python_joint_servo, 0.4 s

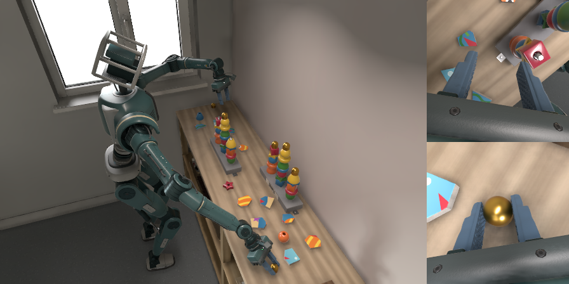R joints 58 71 -97 45 -111 19 54, 451 -777 18, 45 -53 -72, -77 -64 0, 32. L joints 96 28 -83 81 -85 86 -3, 552 88 280, 14 -21 -97, -83 -56 0, 49. Torso joints 415. Base. Camera 59 -1300 1166, 22 75 -63, 95 -31 -3
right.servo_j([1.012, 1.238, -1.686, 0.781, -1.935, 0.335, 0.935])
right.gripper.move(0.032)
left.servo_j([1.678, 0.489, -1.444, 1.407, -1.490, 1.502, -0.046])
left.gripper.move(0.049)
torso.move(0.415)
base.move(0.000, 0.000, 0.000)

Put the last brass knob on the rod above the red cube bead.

right.servo_j([1.115, 1.405, -1.640, 1.092, -2.151, 0.495, 1.070])
right.gripper.move(0.000)
left.servo_j([1.620, 0.661, -1.477, 1.542, -1.642, 1.359, 0.304])
